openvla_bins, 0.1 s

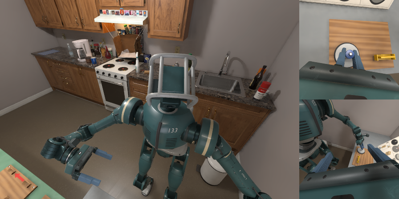R -183 273 495, 91 42 7, -6 30 -95, 110. L 91 653 478, -36 92 13, -78 -38 50, 21. Base. Camera 1698, 1 -81 -59

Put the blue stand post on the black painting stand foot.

128 128 128 128 128 128 255 128 128 128 128 128 128 0 128 128 128
